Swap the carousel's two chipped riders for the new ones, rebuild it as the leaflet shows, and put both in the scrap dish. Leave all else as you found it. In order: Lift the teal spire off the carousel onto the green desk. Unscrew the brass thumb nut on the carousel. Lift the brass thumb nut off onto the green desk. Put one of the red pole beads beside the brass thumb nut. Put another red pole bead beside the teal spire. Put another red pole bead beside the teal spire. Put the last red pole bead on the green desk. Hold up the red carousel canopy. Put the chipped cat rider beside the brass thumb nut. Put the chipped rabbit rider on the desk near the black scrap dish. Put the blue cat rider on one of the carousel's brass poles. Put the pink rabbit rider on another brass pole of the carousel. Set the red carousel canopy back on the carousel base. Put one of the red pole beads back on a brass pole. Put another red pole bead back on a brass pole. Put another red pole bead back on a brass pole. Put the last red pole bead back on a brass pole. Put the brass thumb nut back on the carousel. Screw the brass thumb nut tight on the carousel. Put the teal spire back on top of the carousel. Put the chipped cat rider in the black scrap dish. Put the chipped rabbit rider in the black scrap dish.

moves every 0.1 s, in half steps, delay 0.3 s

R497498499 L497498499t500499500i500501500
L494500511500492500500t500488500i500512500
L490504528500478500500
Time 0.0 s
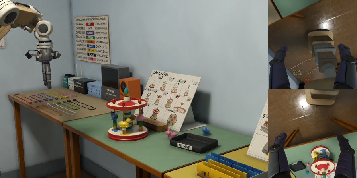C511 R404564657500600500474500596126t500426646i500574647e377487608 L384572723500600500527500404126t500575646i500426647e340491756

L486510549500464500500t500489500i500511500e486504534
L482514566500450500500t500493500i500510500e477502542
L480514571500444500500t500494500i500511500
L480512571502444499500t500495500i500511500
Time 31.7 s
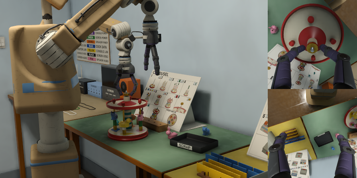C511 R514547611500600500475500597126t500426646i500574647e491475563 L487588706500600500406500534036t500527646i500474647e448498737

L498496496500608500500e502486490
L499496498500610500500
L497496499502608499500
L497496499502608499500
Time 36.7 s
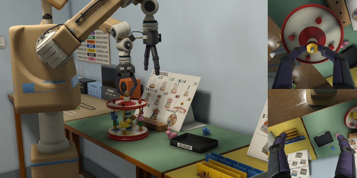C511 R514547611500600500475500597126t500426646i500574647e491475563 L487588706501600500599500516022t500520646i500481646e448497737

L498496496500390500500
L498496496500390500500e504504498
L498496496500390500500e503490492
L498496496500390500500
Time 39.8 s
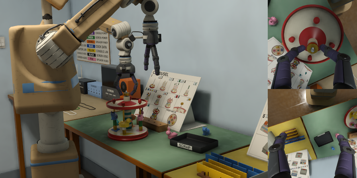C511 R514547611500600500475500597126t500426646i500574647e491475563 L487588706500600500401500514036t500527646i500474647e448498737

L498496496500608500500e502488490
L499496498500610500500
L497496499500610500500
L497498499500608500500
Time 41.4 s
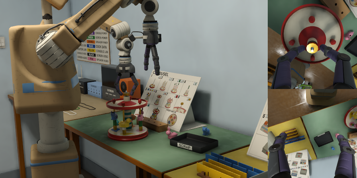C511 R514547611500600500475500597126t500426646i500574647e491475563 L487588706500600500591500459036t500527646i500474647e448492735

L498496496500610500500e504506498
L497496497500608500500
L497498499500608500500
L499498498500610500500
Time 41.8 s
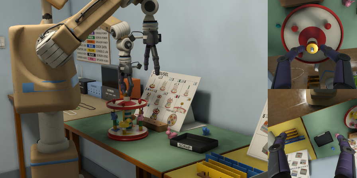C511 R514547611500600500475500597126t500426646i500574647e491475563 L487588706500600500541500409036t500527646i500474647e448492735

L499496498500610500500
L497496497500600500500
L497498497500562500500
L499498498500520500500
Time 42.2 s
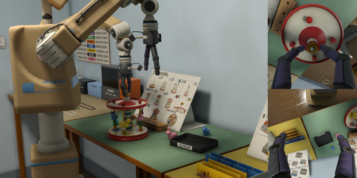C511 R514547611500600500475500597126t500426646i500574647e491475563 L487588706500600500460500408036t500527646i500474647e448492734

L499496498
hold
Lt500494500i500506500
hold
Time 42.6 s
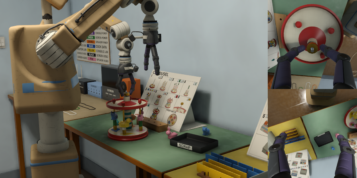C511 R514547611500600500475500597126t500426646i500574647e491475563 L487588706500600500428500430036t500527646i500474647e448491734

Lt500494500
Lt500494500
Lt500496498i500506498
Lt500492497i500513496
Lt500488495i500519493
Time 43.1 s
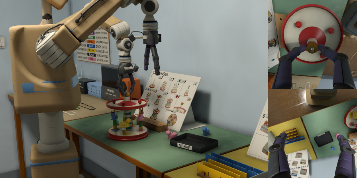C511 R514547611500600500475500597126t500426646i500574647e491475563 L487588706500600500429500430027t500521647i500478647e448491734

Li500519493
L497496499500494500500t500487495i500519493
L497496499499456498500
L497496497499412498500
L497496499500392500500e504508500
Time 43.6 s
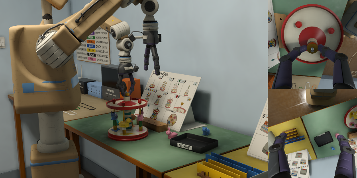C511 R514547611500600500475500597126t500426646i500574647e491475563 L487588706500600500429500429024t500520646i500480646e448491734

L498496496501392502500
L498496496500392500500
L497496497500392500500
L497496497500392500500
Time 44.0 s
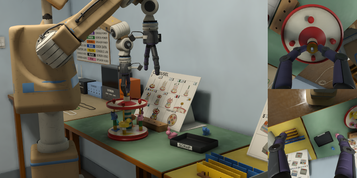C511 R514547612500600500475500597126t500426646i500574647e491475563 L487588706500600499486500401023t500520646i500480646e448492735

L498496496500392500500
L498496496500390500500e504508500
L497496497500392500500
L497496497502394499500
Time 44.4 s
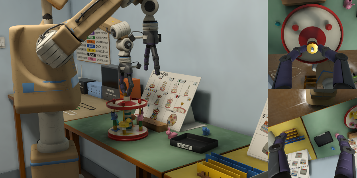C511 R514547612500600500475500597126t500426646i500574647e491475563 L487588706500600499571499430023t500520646i500480646e448496737

L498496496500394500500
L498496496500390500500e504498494
L498496496500392500500
L498496496500390500500e505502496
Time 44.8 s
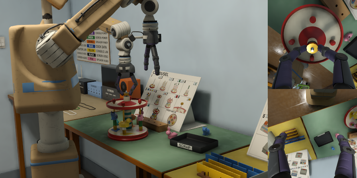C511 R514547611500600500475500597126t500426646i500574647e491475562 L487588706501600500600499494023t500520646i500480646e448498738

L498496496500390500500
L498496496500392500500e502494495
L498496496500390500500
L498496496500392500500
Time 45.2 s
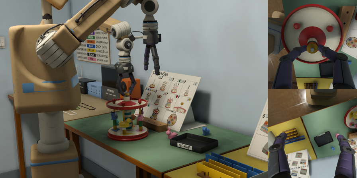C511 R514547612500600500475500597126t500426646i500574647e491475563 L487588706500600500572500569023t500520646i500480646e448498737

L498496496500392500500e502500499
L499496498500390500500e502490495
L498496496500392500500
L498496496500390500500
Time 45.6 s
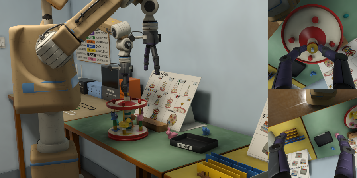C511 R514547611500600500475500597126t500426646i500574647e491475563 L487588706500600500497500600023t500520646i500480646e448498738

L499496498499392498500e499496498
L497496499500392500500
L498496496500392500500e502502499
L498496496500392500500
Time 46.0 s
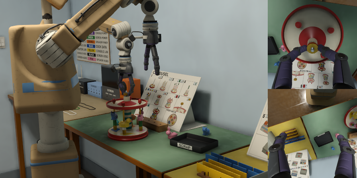C511 R514547612500600500475500597126t500426646i500574647e491475563 L487588706500600500418500557023t500520646i500480646e448498737

L497496499500400500500
L497496499500436500500
L498496496500478500500
hold
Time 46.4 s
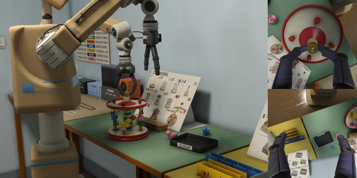C511 R514547611500600500475500597126t500426646i500574647e491475563 L487588706500600500401500489023t500520646i500480646e448498738

hold
Lt500491497i500513495
Lt500497499i500505499
Lt500501500i500499500
Lt500503500i500497500
Lt500505500i500495500
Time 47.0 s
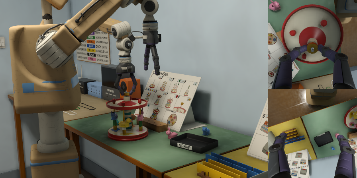C511 R514547612500600500475500597126t500426646i500574647e491475563 L487588706500600499404500471025t500521646i500480647e448500738

hold
Lt500502500
Lt500501500
L497498499502508499500
L497498499502546499500
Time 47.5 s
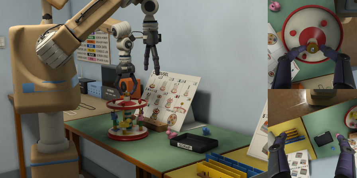C511 R514547611500600500475500597126t500426646i500574647e491475563 L487587706500600499404500471034t500526646i500475647e448500738

L497496499500586500500e501488493
L497496497500606500500
L497496497500608500500
L498498496500610500500e503488492
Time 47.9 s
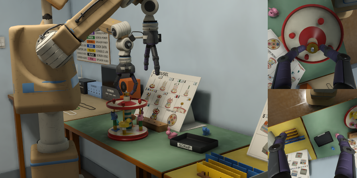C511 R514547611500600500475500597126t500426646i500574647e491475563 L487588706500600500400500495035t500526646i500474647e448499738

L499498498500606500500
L499496498500610500500
L497496497500610500500
L497498497502608499500e504486488
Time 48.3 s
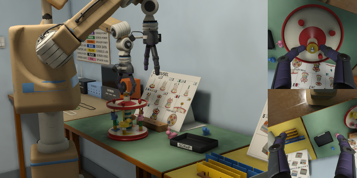C511 R514547611500600500475500597126t500426646i500574647e491475563 L487588706500600500428500569035t500526646i500474647e448496737

L497498499502610499500
L499496498500608500500
L498496496500608500500
L498496496500610500500e505502496
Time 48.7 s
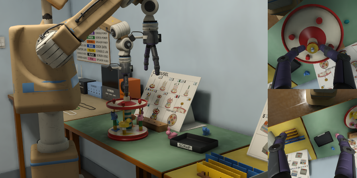C511 R514547611500600500475500597126t500426646i500574647e491475563 L487588706501600500503500600035t500526646i500474647e448494736

L497498499500608500500
L497498499500608500500
L497496499502608499500e504504498
L497496497502610499500
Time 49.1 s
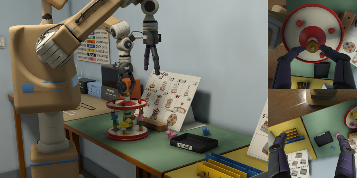C511 R514547611500600500475500597126t500426646i500574647e491475563 L487588706500600499576500565035t500526646i500474647e448492735

L497498499500610500500
L499496498500608500500e503506501
L499496498500608500500
L497498497500608500500
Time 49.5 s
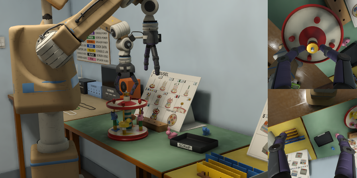C511 R514547611500600500475500597126t500426646i500574647e491475563 L487587706500600500599500488035t500526646i500474647e448492735

L497498497500608500500e502500499
L497496499500608500500
L499496498500610500500
L499496498499610498500e503506501
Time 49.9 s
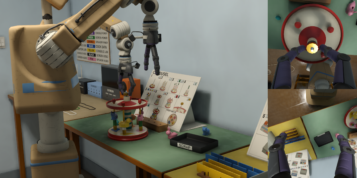C511 R514547611500600500475500597126t500426646i500574647e491475563 L487588706500600500551500414035t500526646i500474647e448492735

L497498497499608498500
L497498499502608499500
L499496498502600499500
L498498496500562500500
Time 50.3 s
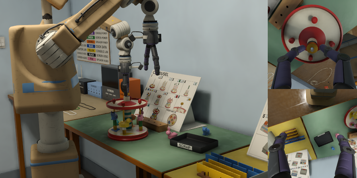C511 R514547611500600500475500597126t500426646i500574647e491475563 L487588706500600499470500405035t500526646i500474647e448492735

L497498497
hold
L497496499500500500500
hold
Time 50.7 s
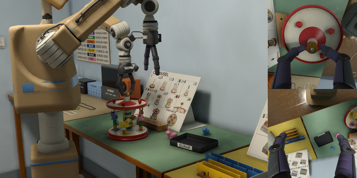C511 R514547611500600500475500597126t500426646i500574647e491475563 L487588706501600500429500430035t500526646i500474647e448491734

hold
Lt500495500i500505500
hold
Lt500495500i500505500
Lt500495500i500506500
Lt500498500i500504499
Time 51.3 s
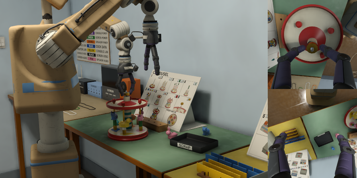C511 R514547611500600500475500597126t500426646i500574647e491475563 L487587706500600500429500430034t500525646i500475647e448491734

Lt500494498i500510497
Lt500490496i500517494
Lt500488495i500519492
L499498498500492500500t500487496i500519493
L499496498500456500500
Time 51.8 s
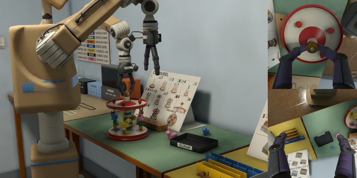C511 R514547611500600500475500597126t500426646i500574647e491475563 L487587706500600500429500430025t500521646i500479647e448491734

L499496498500418500500
L498498496500402500500
L497496497500396500500
L497496499500398500500
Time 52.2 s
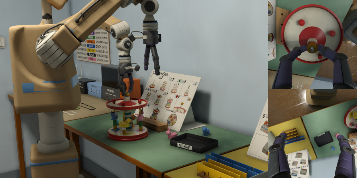C511 R514547611500600500475500597126t500426646i500574647e491475563 L487587706500600500446500416023t500520646i500480646e448492735

L497498499500398500500
L497498497502396499500e506508498
L497496497502400499500
L498496496500400500500
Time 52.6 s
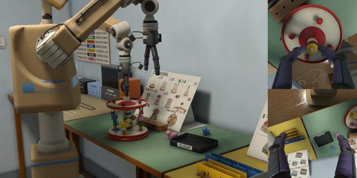C511 R514547611500600500475500597126t500426646i500574647e491475563 L487587706500600499522499402023t500520646i500480647e448495736

L498498496498396501500
L497498497500398500500
L497496497500396500500e504496494
L497496497500396500500e503490492
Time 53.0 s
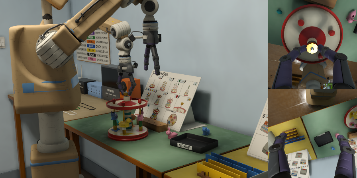C511 R514547612500600500475500597126t500426646i500574647e491475563 L487587706500600500589499454023t500520646i500480647e448498738

L498496496500400500500
L497498499500398500500e504504498
L497498499500396500500e502494495
L498496496500396500500
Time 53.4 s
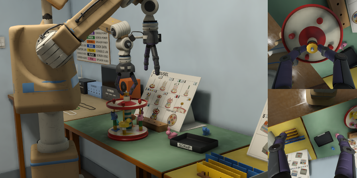C511 R514547611500600500475500597126t500426646i500574647e491475563 L487587706501600500598499520023t500520646i500480647e448497737

L498496496500400500500
L498498496500398500500e504504498
L498496496500396500500e505492491
L498496496500400500500
